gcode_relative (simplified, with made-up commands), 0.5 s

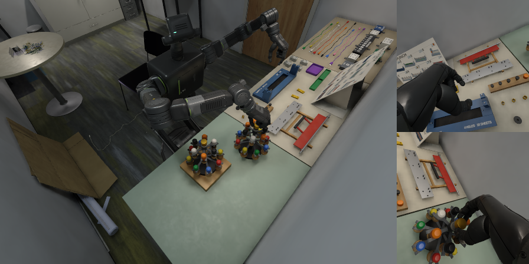R 562 5 217, -1 1 -100, 79 61 0, 20, tips 15 29 124, 24 64 125, 6 65 125, -10 43 56, -22 42 51. L 399 399 279, 3 -20 -98, -99 -15 0, 21, tips 15 -22 124, 15 -72 126, 6 -43 74, -10 -40 66, -21 -39 59. Base. Camera 788 -553 913, -46 40 -80, 71 70 -6

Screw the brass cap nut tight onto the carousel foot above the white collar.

T1 G91 G1 X-0.1 Y0.5 Z-2.4 A-0.5 B0.1 C-12.0 S5.7
T2 G91 G1 X0.0 Y0.0 Z0.0 A0.0 B0.0 C0.0 S20.4
